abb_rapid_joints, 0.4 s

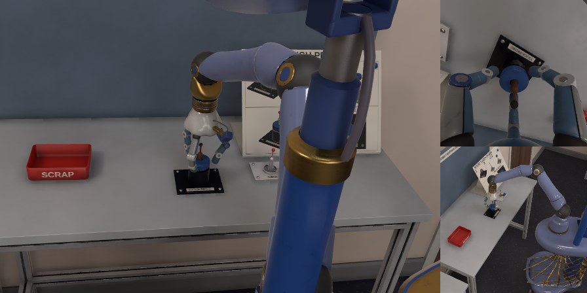R joints 40 43 39 81 -28 66 -64, 577 -144 73, 0 1 -100, 39 92 0, 59, tips 0 -37 146, 32 19 146, -33 19 146. Torso joints 492. Camera -299 423 792, 68 -49 -54, -54 -84 8
MoveAbsJ [39.9,43.5,39.0,80.7,-28.0,65.8,-64.0], vmax, fine, tool0;
g_MoveTo 59.4;
Set_thumb [0.0,-37.4,146.2];
Set_index [32.2,19.2,146.1];
Set_middle [-33.0,19.4,146.2];
Set_torso [492.2];

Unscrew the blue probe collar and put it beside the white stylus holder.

MoveAbsJ [35.7,41.3,31.6,81.0,-22.4,63.8,-36.2], vmax, fine, tool0;
g_MoveTo 59.8;
Set_thumb [0.0,-37.3,146.1];
Set_index [31.7,19.4,146.3];
Set_middle [-32.6,19.4,146.3];
